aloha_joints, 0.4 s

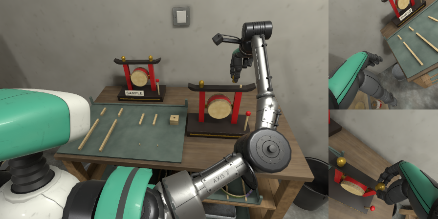R joints 121 63 -68 68 81 -88 3, 620 -464 1056, -1 1 -100, 100 0 -1, 15, tips 15 30 124, 24 60 125, 6 59 125, -10 42 56, -22 42 51. L joints 95 98 -31 136 101 -92 41, 379 302 1032, 0 0 -100, -100 0 0, 96, tips 15 12 123, 21 -106 124, 4 -106 125, -12 -107 122, -28 -104 102. Torso joints 122. Base. Camera -79 -332 1436, 78 17 -61, 15 -98 -9
[1.653, 1.712, -0.541, 2.373, 1.767, -1.611, 0.724, 1.00, 0.015, 0.012, 0.123, 0.021, -0.106, 0.124, 0.004, -0.106, 0.125, -0.012, -0.107, 0.122, -0.028, -0.104, 0.102, 2.116, 1.102, -1.185, 1.185, 1.409, -1.539, 0.061, 0.15, 0.015, 0.030, 0.124, 0.024, 0.060, 0.125, 0.006, 0.059, 0.125, -0.010, 0.042, 0.056, -0.022, 0.042, 0.051, 0.122, 0.000, 0.000, 0.000]

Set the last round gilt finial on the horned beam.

[1.653, 1.713, -0.542, 2.373, 1.768, -1.610, 0.724, 1.00, 0.015, 0.012, 0.123, 0.021, -0.106, 0.124, 0.004, -0.106, 0.125, -0.012, -0.107, 0.122, -0.028, -0.104, 0.102, 2.095, 1.053, -1.182, 1.032, 1.389, -1.488, -0.050, 0.00, 0.016, 0.042, 0.120, 0.023, 0.053, 0.123, 0.006, 0.053, 0.123, -0.011, 0.042, 0.057, -0.021, 0.041, 0.051, 0.122, 0.000, 0.000, 0.000]
